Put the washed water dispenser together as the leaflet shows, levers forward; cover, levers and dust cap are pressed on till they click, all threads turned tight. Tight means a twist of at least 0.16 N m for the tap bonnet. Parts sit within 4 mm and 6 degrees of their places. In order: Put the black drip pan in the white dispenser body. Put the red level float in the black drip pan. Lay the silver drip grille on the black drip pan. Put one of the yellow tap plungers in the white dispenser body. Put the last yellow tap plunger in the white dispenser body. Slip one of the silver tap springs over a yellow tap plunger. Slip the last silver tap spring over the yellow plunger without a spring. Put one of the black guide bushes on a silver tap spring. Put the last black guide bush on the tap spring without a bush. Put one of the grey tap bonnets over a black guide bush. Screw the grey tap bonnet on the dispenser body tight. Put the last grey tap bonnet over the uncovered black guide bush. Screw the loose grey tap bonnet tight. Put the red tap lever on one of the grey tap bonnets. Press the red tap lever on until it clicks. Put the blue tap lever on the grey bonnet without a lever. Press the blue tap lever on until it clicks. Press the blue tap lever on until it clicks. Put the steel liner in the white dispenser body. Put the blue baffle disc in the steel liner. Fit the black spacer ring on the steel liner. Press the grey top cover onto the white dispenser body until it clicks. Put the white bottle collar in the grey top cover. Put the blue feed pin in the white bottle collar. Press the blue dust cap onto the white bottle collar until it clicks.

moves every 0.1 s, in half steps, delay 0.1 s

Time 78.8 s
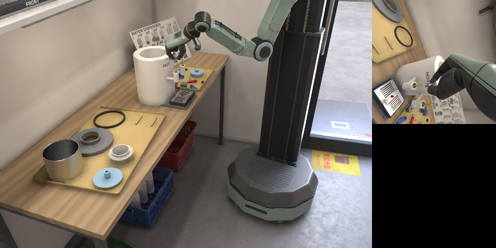C533 R482652631497586551401492507002t520540649i522569650m508554576r487551567e585644629

hold
hold
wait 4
R500502500
R500506502502500500500
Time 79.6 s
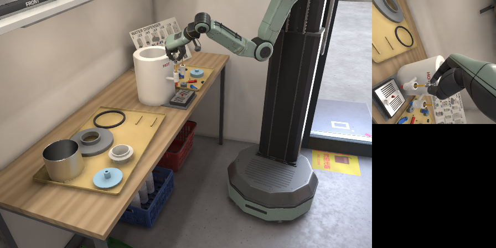C533 R482653631497586550401492507002t520540649i522569650m508554576r487551567e586644629

R500510502
R500512500
R500510500
R500510500
